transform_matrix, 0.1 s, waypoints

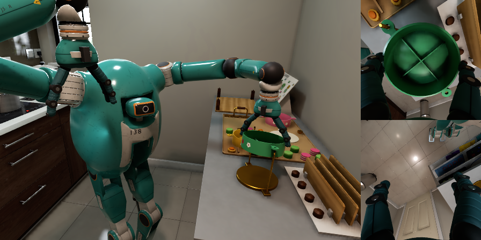R 288 -301 357, 0 0 -100, 0 100 0, 126, tips 0 -75 146, 12 74 147, -12 74 147. L 557 217 178, 2 8 -100, 100 0 2, 126, tips 0 83 141, 12 -78 144, -12 -79 143. Base. Camera 801 -537 519, -61 71 -36, 75 66 3
right matrix: -1.000 0.001 -0.001 0.288 0.001 1.000 -0.003 -0.301 0.001 -0.003 -1.000 0.357; gripper: 0.126; thumb: 0.000 -0.075 0.146; index: 0.012 0.074 0.147; middle: -0.012 0.074 0.147
left matrix: -0.001 1.000 0.024 0.557 0.997 -0.001 0.079 0.217 0.079 0.024 -0.997 0.178; gripper: 0.126; thumb: 0.000 0.083 0.141; index: 0.012 -0.078 0.144; middle: -0.012 -0.079 0.143
base: 0.000 0.000 0.000

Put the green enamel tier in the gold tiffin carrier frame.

right matrix: -1.000 0.000 0.002 0.288 0.000 1.000 0.003 -0.301 -0.002 0.003 -1.000 0.357
left matrix: 0.000 1.000 0.023 0.557 0.998 -0.001 0.070 0.216 0.070 0.022 -0.997 0.170; thumb: 0.000 0.054 0.150; index: 0.012 -0.056 0.150; middle: -0.012 -0.056 0.150
